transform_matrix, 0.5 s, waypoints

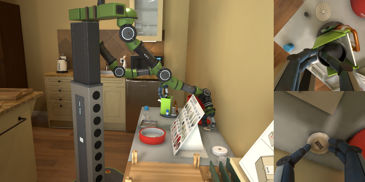R 494 -647 23, 0 0 -100, 34 94 0, 45, tips 0 -31 145, 12 31 146, -12 31 147. L 529 -185 150, -1 1 -100, -8 -100 -1, 9, tips 0 13 146, 12 -12 146, -12 -12 146. Base. Camera -972 -1413 656, 68 70 -23, 72 -69 1
right matrix: -0.940 0.341 -0.002 0.494 0.341 0.940 -0.003 -0.647 0.001 -0.004 -1.000 0.023; gripper: 0.045; thumb: 0.000 -0.031 0.145; index: 0.012 0.031 0.146; middle: -0.012 0.031 0.147
left matrix: 0.996 -0.083 -0.009 0.529 -0.083 -0.996 0.010 -0.185 -0.010 -0.009 -1.000 0.150; gripper: 0.009; thumb: 0.000 0.013 0.146; index: 0.012 -0.012 0.146; middle: -0.012 -0.012 0.146
base: 0.000 0.000 0.000

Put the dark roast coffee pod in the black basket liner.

right matrix: -0.960 0.279 -0.002 0.523 0.279 0.960 -0.006 -0.603 0.000 -0.006 -1.000 0.135; gripper: 0.030; thumb: 0.000 -0.024 0.144; index: 0.012 0.027 0.146; middle: -0.012 0.024 0.146
left matrix: 1.000 -0.004 -0.010 0.515 -0.004 -1.000 0.000 -0.110 -0.010 0.000 -1.000 0.193; gripper: 0.008; thumb: 0.000 0.013 0.145
base: 0.000 0.000 0.001
